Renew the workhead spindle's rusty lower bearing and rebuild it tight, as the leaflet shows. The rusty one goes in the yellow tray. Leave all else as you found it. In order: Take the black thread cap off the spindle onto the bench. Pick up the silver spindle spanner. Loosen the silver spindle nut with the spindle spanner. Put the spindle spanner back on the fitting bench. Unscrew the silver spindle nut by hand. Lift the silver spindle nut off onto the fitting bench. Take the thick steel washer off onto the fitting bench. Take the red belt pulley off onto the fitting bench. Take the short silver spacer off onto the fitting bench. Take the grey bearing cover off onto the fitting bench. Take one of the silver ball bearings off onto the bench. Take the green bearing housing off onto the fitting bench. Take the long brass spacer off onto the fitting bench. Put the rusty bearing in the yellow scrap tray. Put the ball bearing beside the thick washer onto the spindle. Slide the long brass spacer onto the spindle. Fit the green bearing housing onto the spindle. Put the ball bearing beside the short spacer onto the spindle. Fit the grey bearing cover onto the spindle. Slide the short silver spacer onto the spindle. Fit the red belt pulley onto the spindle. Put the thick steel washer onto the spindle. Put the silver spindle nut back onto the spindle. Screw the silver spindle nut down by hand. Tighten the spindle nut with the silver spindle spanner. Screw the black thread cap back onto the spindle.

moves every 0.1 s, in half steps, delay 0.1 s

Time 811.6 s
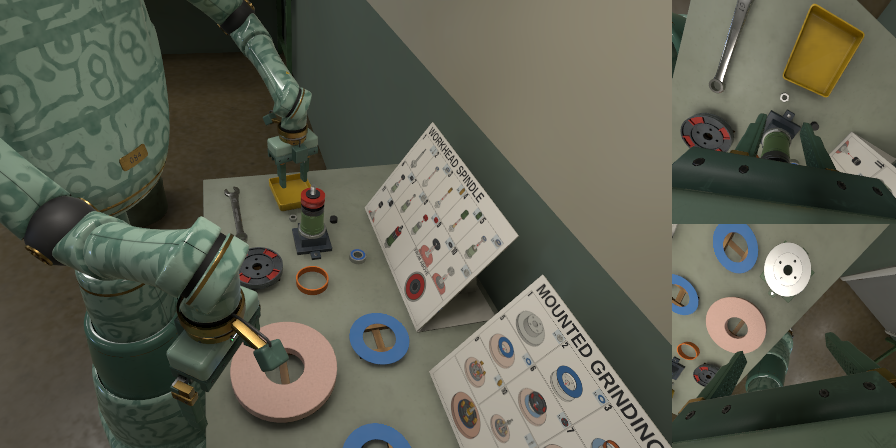C541 R474633327500600500463500407110e416604363 L483662481501600500587499549048e445583539

L521412472499564503500
L526442464499582503500
L529472458501594502500
L531490454500600500500e526532457
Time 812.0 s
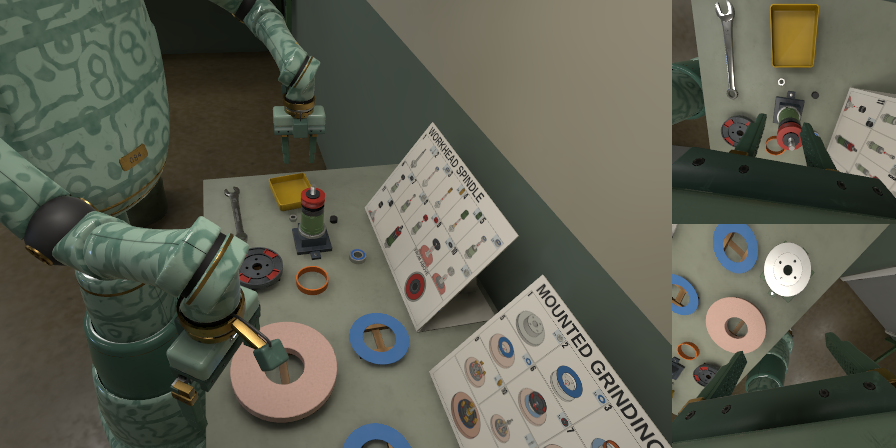C541 R474633327500600500463500407110e416604363 L487647474500600500600500498048e453581536

L531500457500600500500e523534456
L529514458500596500500e521532456
L525530463498584501500e513532455
L515548478500550500500
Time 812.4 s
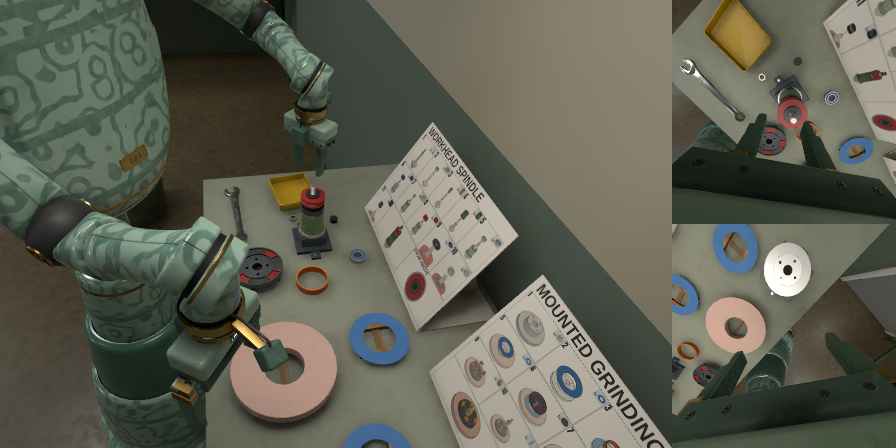C541 R474633327501600500463500407110e416604363 L494648464500600500572500431048e457589526

L505560493499518498500
L500554500499504498500
L498538501
L498520501
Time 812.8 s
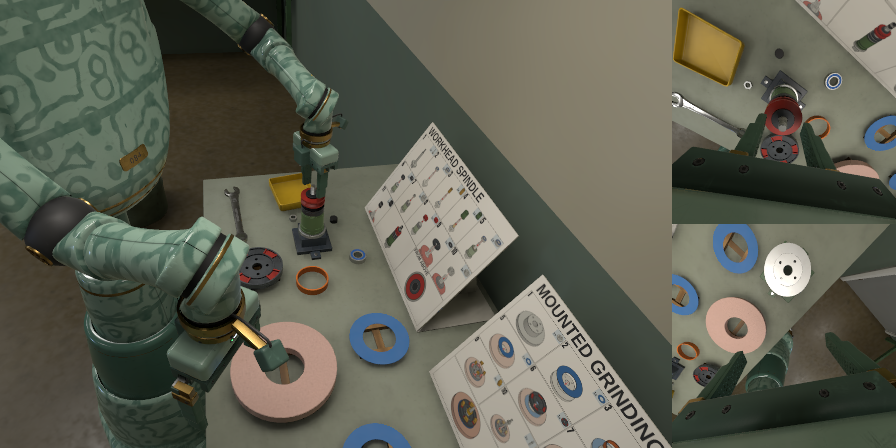C541 R474633327500600500463500407110e416604363 L495660462499600500560500420048e455594522

L498506501500498500460
L498500501500498500460
L500498500499500498463
hold
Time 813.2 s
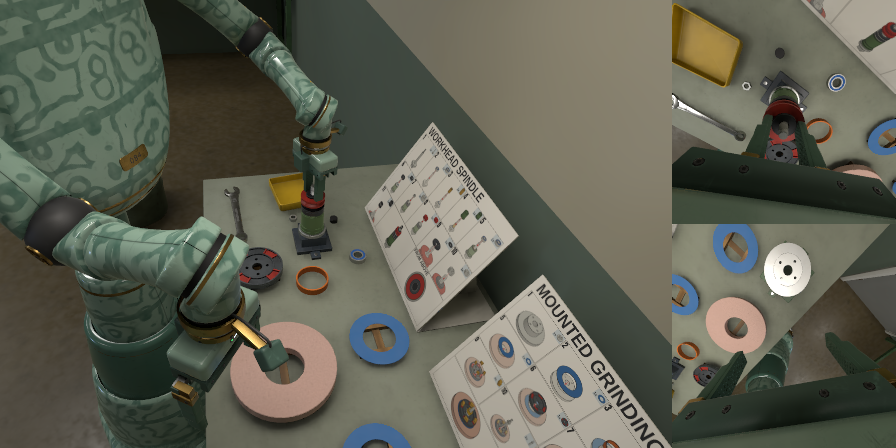C541 R474633327500600500463500407110e416604363 L495662462500600500561500421033e455594522

L500498500500500500500
hold
hold
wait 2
L498472501
